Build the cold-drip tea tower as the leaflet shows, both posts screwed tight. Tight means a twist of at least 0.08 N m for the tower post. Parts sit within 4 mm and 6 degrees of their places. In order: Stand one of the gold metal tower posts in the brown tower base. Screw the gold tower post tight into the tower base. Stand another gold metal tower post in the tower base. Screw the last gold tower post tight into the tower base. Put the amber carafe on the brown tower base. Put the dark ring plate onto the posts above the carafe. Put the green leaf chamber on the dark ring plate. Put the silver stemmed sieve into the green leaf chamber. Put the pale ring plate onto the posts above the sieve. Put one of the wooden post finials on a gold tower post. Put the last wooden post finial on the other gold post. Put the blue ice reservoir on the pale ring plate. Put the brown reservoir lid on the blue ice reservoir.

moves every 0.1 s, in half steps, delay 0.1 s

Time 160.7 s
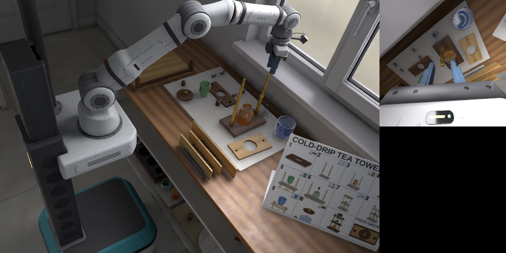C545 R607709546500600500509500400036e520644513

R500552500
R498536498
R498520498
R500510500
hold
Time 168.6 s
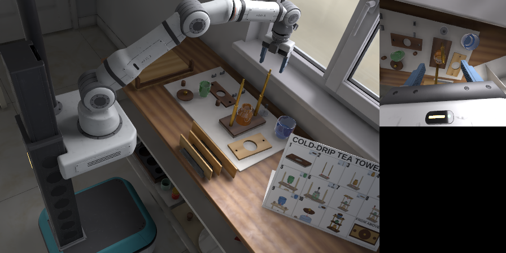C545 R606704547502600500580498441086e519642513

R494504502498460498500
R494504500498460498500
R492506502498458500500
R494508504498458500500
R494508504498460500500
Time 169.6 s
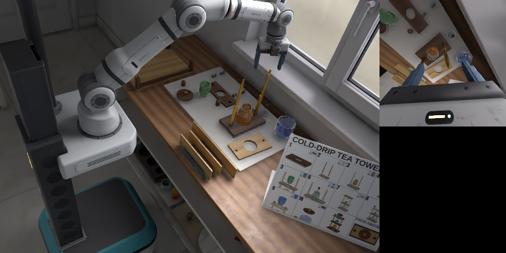C545 R603708548505600498600495508086e515638513

R492512504496460500500
R492514506496460502500
R492516506496460502500
R490514506496460502500
R490514506498460500500
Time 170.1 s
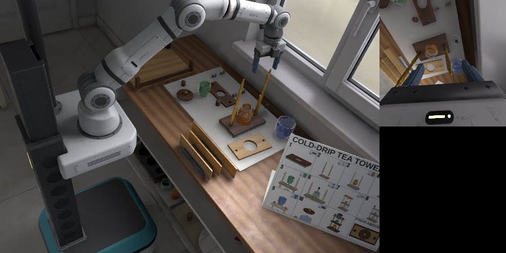C545 R601711549505600496591497542086e514637514

R490516506498460500500
R490518506496460502500
R490518508496460502500
R492518508496460502500
R492516506496460502500
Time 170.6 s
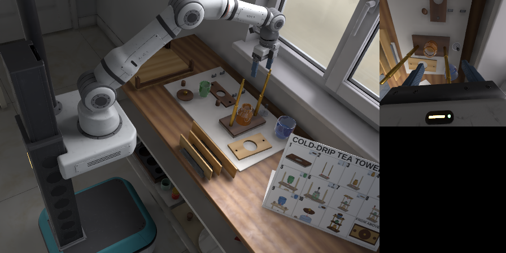C545 R599715551505600495571500570086e513637515

R490518508496460502500
R490520508496460502500
R490520510496460502500
R490520510496460502500
R488522510496460502500
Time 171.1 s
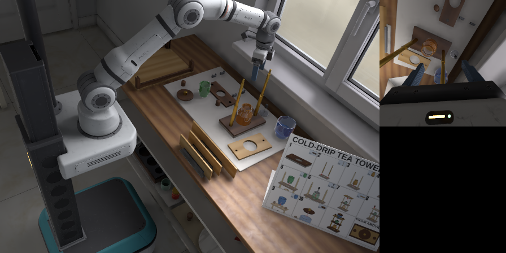C545 R597720553505600494542503591086e513637517

R488522510496460502500
R488522510496460504500
R490522510498460504500
R490522510498460502500
R488522512496460502500
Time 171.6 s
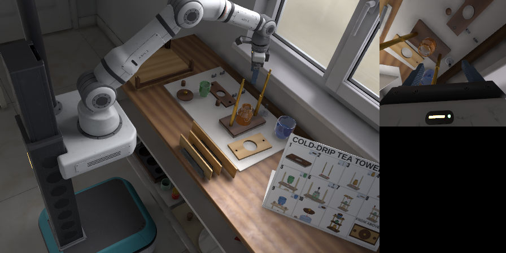C545 R594726556505600493508507599086e513638519

R488522512496460504500
R490524512496460504500
R490524512498460504500
R486524512496460502500
R486524514496460502500
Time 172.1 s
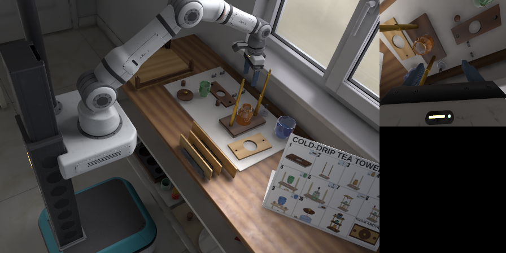C545 R591732559505600492473509596086e513639521

R488524514496460502500
R488524514496460504500
R488524514496460504500
R488524514498460504500
R486524514498460504500
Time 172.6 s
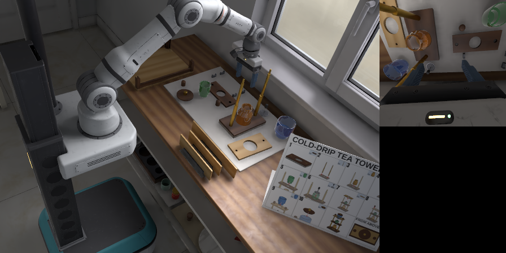C545 R588738562505599490442511580086e513641524

R486524514496460504500
R486524516496460504500
R488524516496460504500
R486524514498460504500
R486524514498460504500
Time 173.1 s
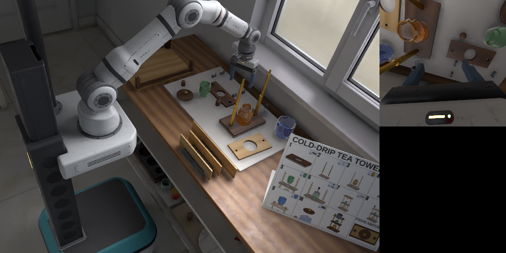C545 R585744566505599490417510555086e513643527

R484524516498460502500
R486524516496460502500
R484524516496460504500
R486524516496460504500
R484524516498460504500
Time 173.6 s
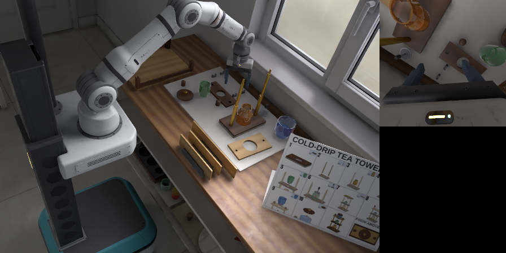C545 R582750570506599489403508523086e512645530

R484522516498462504500
R484522516498462504500
R484522516496460504500
R482522516496458504500
R482522516496460504500
